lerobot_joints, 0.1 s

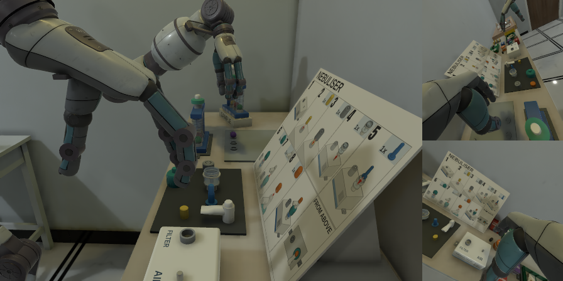R joints 62 56 -32 128 -134 91 -132, 641 -266 1028, 0 0 -100, 100 0 0, 119, tips 21 -14 152, 30 130 154, 6 130 155. L joints 62 34 -9 93 70 -98 -40, 743 308 991, 0 -1 -100, -45 89 -1, 39, tips 22 -29 154, 30 -89 155, 5 -89 155. Torso joints 472. Base. Camera 774 -576 1187, -8 92 -38, 100 8 -2
{"right_j1.pos": 62.2, "right_j2.pos": 56.0, "right_j3.pos": -31.5, "right_j4.pos": 128.1, "right_j5.pos": -134.1, "right_j6.pos": 91.2, "right_j7.pos": -132.2, "right_grip.pos": 100, "right_thumb_x.pos": 21.3, "right_thumb_y.pos": -13.5, "right_thumb_z.pos": 151.9, "right_index_x.pos": 30.0, "right_index_y.pos": 129.6, "right_index_z.pos": 153.6, "right_middle_x.pos": 5.7, "right_middle_y.pos": 130.2, "right_middle_z.pos": 154.5, "left_j1.pos": 61.7, "left_j2.pos": 34.4, "left_j3.pos": -9.4, "left_j4.pos": 93.2, "left_j5.pos": 70.0, "left_j6.pos": -98.3, "left_j7.pos": -40.3, "left_grip.pos": 33, "left_thumb_x.pos": 21.6, "left_thumb_y.pos": -28.9, "left_thumb_z.pos": 153.6, "left_index_x.pos": 29.9, "left_index_y.pos": -88.7, "left_index_z.pos": 154.7, "left_middle_x.pos": 5.4, "left_middle_y.pos": -88.5, "left_middle_z.pos": 154.6, "t1.pos": 471.9, "forward.pos": 0.0, "left.pos": 0.0, "turn_left.pos": 0.0}

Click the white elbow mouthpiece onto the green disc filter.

{"right_j1.pos": 62.2, "right_j2.pos": 56.0, "right_j3.pos": -31.4, "right_j4.pos": 128.0, "right_j5.pos": -134.0, "right_j6.pos": 91.1, "right_j7.pos": -132.2, "right_grip.pos": 100, "right_thumb_x.pos": 21.2, "right_thumb_y.pos": -13.5, "right_thumb_z.pos": 151.9, "right_index_x.pos": 30.0, "right_index_y.pos": 129.5, "right_index_z.pos": 153.6, "right_middle_x.pos": 5.7, "right_middle_y.pos": 130.2, "right_middle_z.pos": 154.5, "left_j1.pos": 66.4, "left_j2.pos": 31.4, "left_j3.pos": -13.3, "left_j4.pos": 84.3, "left_j5.pos": 68.3, "left_j6.pos": -96.3, "left_j7.pos": -46.4, "left_grip.pos": 27, "left_thumb_x.pos": 21.6, "left_thumb_y.pos": -33.0, "left_thumb_z.pos": 152.6, "left_index_x.pos": 29.9, "left_index_y.pos": -84.2, "left_index_z.pos": 154.2, "left_middle_x.pos": 5.4, "left_middle_y.pos": -85.1, "left_middle_z.pos": 154.6, "t1.pos": 471.7, "forward.pos": -0.1, "left.pos": 0.0, "turn_left.pos": 0.0}
